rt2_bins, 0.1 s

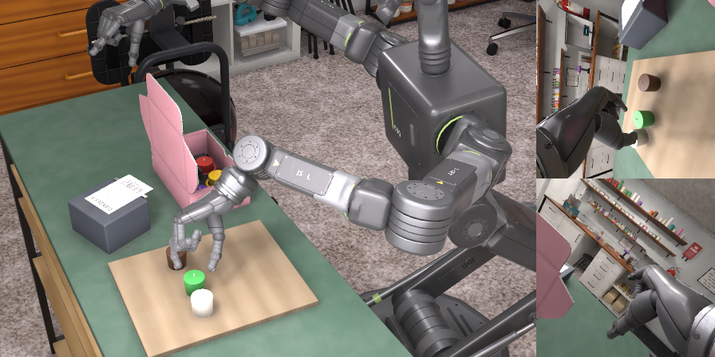R 698 -270 240, 46 29 -84, 70 46 54, 72, tips 15 -12 123, 16 106 124, 6 44 74, -10 40 66, -21 39 60. L 630 262 78, 19 50 -85, -93 37 0, 28, tips 15 -17 125, 15 -77 125, 6 -44 74, -10 -40 66, -21 -39 60. Base. Camera 776 1285 988, -22 -79 -58, -96 27 0

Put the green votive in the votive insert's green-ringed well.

0 128 128 128 128 128 128 64 128 128 128 128 128 128 128 128 128 128 128 128 128 128 128 128 128 128 128 128 128 180 128 128 128 128 128 128 128 128 128 128 128 128 128 128 128 128 128 128
